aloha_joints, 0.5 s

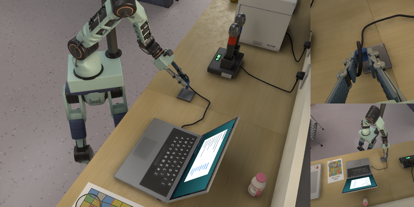R joints -47 38 51 141 54 -63 146, 141 471 75, 46 62 -63, 80 -60 -1, 23. Torso joints 394. Camera 1216 119 1074, -68 13 -72, 19 98 0
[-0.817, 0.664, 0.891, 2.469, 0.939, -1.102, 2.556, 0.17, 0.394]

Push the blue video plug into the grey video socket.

[-0.827, 0.726, 0.838, 2.471, 0.902, -1.184, 2.619, 0.00, 0.395]
